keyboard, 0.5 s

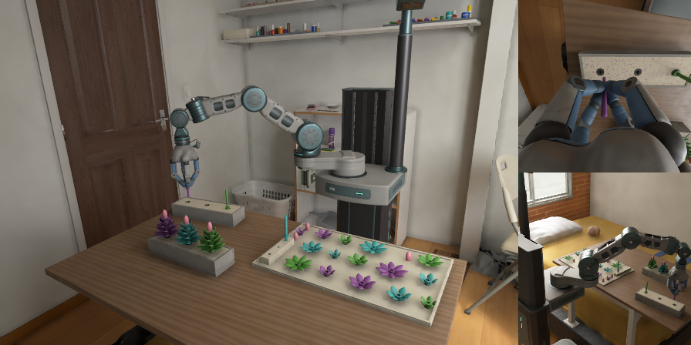R -310 465 1391, 0 100 0, 32 0 -95, 3, tips 0 -12 157, 10 0 157, 0 10 157, -11 0 157. Base. Camera 601, -1 30 95, 100 4 0

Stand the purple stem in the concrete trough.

> a5 f14 w5 x3
